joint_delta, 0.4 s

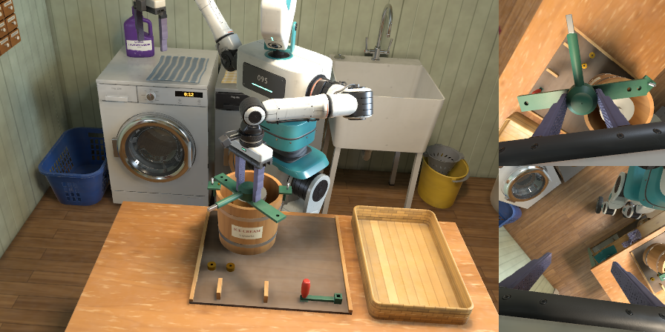R joints -1 139 25 86 -40 109 -164, 344 -374 530, 0 0 -100, 0 100 0, 128. L joints 123 45 -118 84 -67 89 30, 513 297 304, 1 0 -100, -6 -100 0, 60. Torso joints 396. Base. Camera 1353 1078 1139, -61 -57 -55, -70 71 4

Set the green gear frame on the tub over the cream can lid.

R502498499503499499501500 L570511472694534449999490 T501 B500500500
